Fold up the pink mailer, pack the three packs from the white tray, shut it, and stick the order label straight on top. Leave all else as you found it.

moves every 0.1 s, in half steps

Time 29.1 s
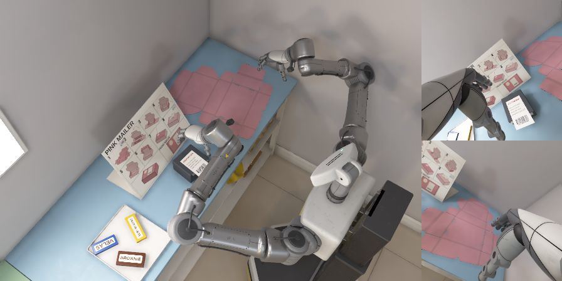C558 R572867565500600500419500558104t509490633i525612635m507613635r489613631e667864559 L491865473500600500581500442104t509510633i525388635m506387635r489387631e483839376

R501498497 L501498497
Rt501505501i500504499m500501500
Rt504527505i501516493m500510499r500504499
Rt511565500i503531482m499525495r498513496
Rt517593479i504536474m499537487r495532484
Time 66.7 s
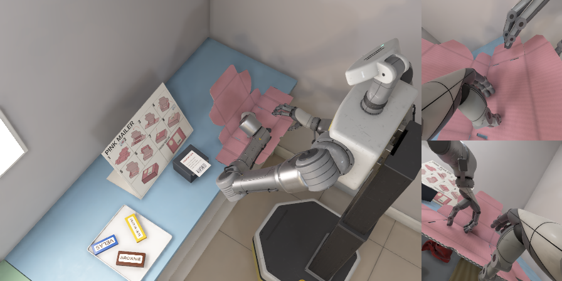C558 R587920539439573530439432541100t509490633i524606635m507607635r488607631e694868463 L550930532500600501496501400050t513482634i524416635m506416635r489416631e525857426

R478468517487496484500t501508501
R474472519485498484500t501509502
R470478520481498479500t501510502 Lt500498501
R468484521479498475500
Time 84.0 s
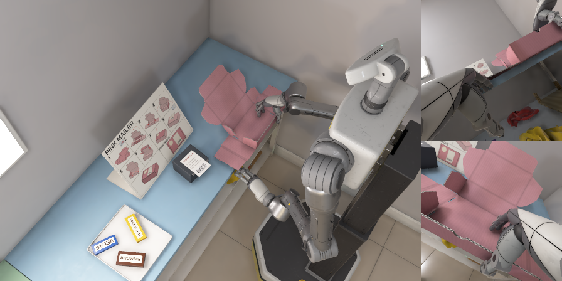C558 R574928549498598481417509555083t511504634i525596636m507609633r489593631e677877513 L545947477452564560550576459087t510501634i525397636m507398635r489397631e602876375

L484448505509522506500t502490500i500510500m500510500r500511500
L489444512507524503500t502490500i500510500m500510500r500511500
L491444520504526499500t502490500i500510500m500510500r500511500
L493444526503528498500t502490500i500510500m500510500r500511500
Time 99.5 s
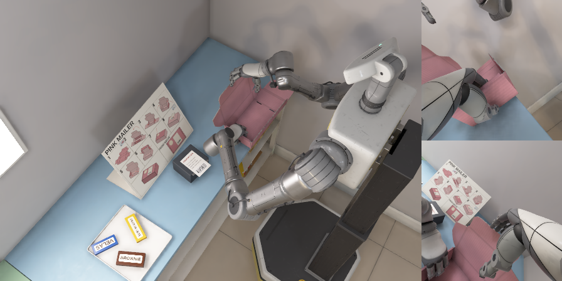C558 R540860541486599505406485532091t510497634i525604635m507604635r489605631e637870536 L539928518523593529441537429012t517462632i523435635m507434634r489435631e536868408

Lt497466483i497525488
Lt497466483
Lt496466483i496524489r500505499
Lt496466483i494521490r500506498
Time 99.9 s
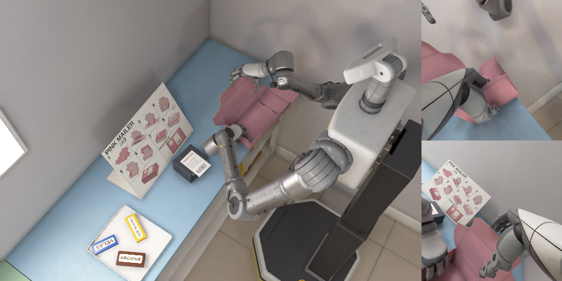C558 R540860541486599505406485532091t510497634i525604635m507604635r489605631e637870536 L539928518523593529441537429011t517463633i528436634m507435634r489434631e536868408

R521500491501508502500t501503500i500495500m500496500r500496500 Lt496465483
R556502480502522503500t501506500i500492500m500493500r500493500 Lt496466483i495522490r500507498
R582512475503532505500t501509500i500489500m500490500r500490500 Lt495466483i496523489r500506498
R588530481502534503500t502510500i500489500m500489500r500490500e576528448 Lt495466483
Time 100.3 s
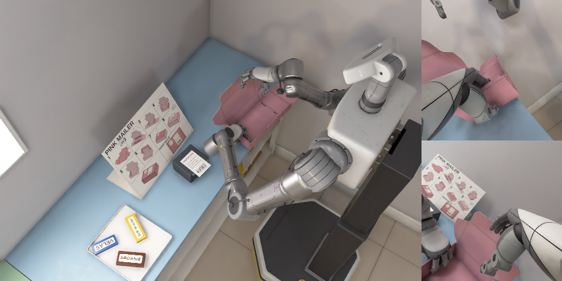C558 R551862538484598509413481546074t511505634i525594635m506596635r489597631e644874529 L539928518523593529441537429010t516463633i531438634m507435634r489434631e536868408

R572558496499526498500t502511500i500489500m500489500r500489500e581520459 Lt495465483i492519491r500507497
R541584516495514492500t502511500i500494500m500490500r500489500e570508476 Lt495464483i491517492
R520600530491506487500t501504500i500495500m500495500r500495500e557500492 Lt495464483i492518492
R511604536491502487500t500503500m500497500r500496500 L500498500t495465483i495522490r501505498
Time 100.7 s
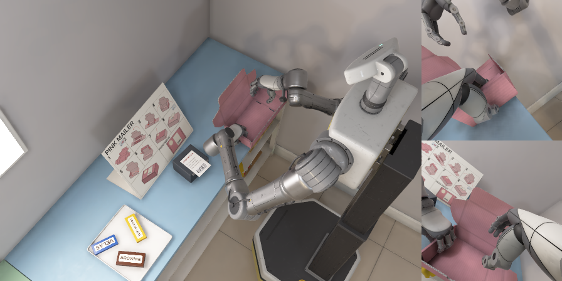C558 R559879541491599506417489555054t513515634i525585635m506585635r489586631e659877523 L539928518523593529441537428011t517462632i525435635m506435633r488436630e536868408

R510604534494500487500m500499500 Lt495466483i496524489
R509602532492500488500t501513499i499494500m500496500 Lt494466484
R507598526493500490500t500502500i499500500m500499500 Lt494466483i493521490
R504596521496500493500t500506500i500497500m500498500 Lt494465483
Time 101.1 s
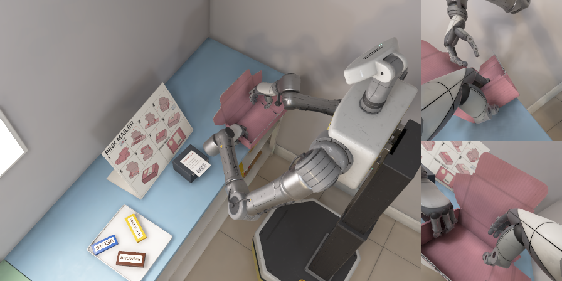C558 R561901548499600501417499555044t514521634i524582635m506583635r489584631e665876523 L540928518523593529441537429010t516463633i530438634m507435633r490434631e536868408

R502594513498500497500t499495500i500503500m500501500 Lt494465483i492520490
R500592507m500501500e511502491 Lt494465483
R498582501e508502490 Lt494466483i493521490
R500562500t500499500 Lt494466484i496523489
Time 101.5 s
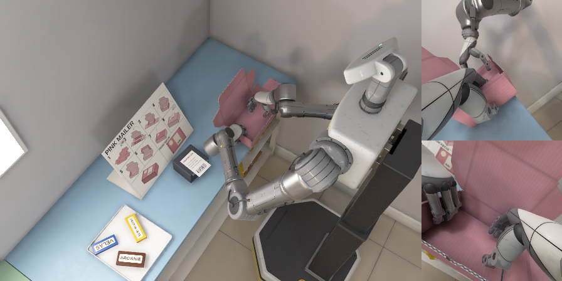C558 R560919549501600500417501555050t513518634i525584635m506584635r489584631e668877521 L540928518523593529441537428010t517462632i526436635m506436633r490436630e536868408

R502542499 Lt494466483r500503499
R502530499 Lt494466483
R501528497 Lt494466483i491520490
R501526497 Lt494466484r500505498
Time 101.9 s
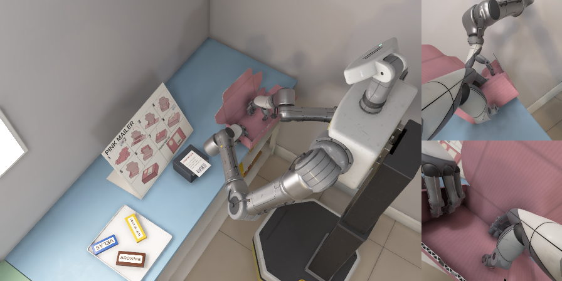C558 R560926549500600500417500555049t513518634i525584635m506583635r489584631e668877519 L540928518523593529441537428010t517462632i526436635m507435634r490434631e536868408

R501526497 Lt494467484i492522489r500506498
R502526499 Lt493468485
R502520499 Lt493468485i496525488
Lt493468485
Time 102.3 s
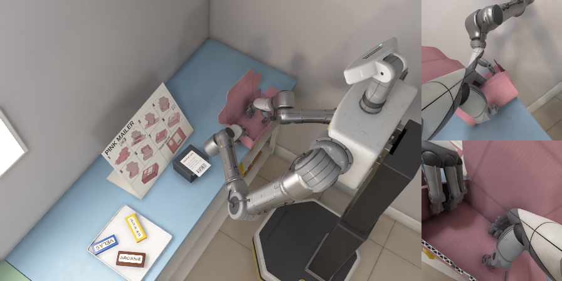C558 R560929549499600500417499555049t513518634i524583635m506583635r489584631e668877518 L540928518523593529441537428009t517462632i530437635m507436634r490435631e536868408

R503510498t500500501 Lt494467485
Lt494467484
Ri501501501m500501501 Lt494467484
Lt494467484
Rm500502501 Lt494467484
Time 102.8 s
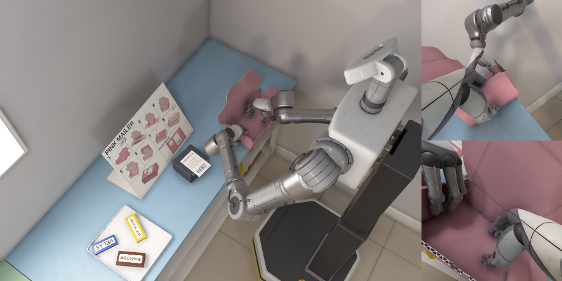C558 R560929549500600500417500555049t513518634i525582635m506583635r489584631e668877519 L540928518523593529441537428009t517462632i529437635m507436633r490435631e537868408

Ri501502501 L501496502495502503500t496483494i495512495m500504498r500503499
L502498506484500513500t500499500i500500501m500500501r500500501
Ri501502500 L504498509474498519500t500501500i501500500m500499500r500499500
Rm500502500 L504498509470498524500i501500499
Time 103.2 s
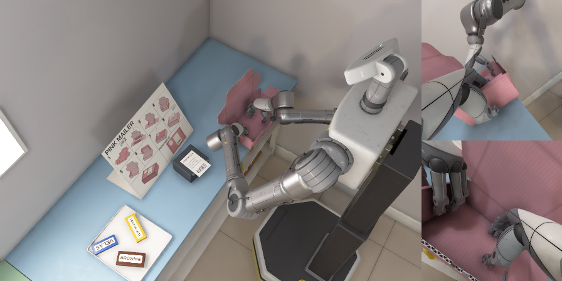C558 R560929549499600500417499556049t513519635i525583636m506583636r489584631e668877518 L540928519515597519439524425014t516465633i530435636m507434634r490434631e535867411

Rt500499499i501502500 L503502508470500524500t500498499i500500499m500499499r500499499
L503502508470500524500t500499499i500499499r500498500
Ri500501500 L503502505477500520500t500500499i500498500m500497500r500496500
L501500502489500512500i500498500m500497500r500497500
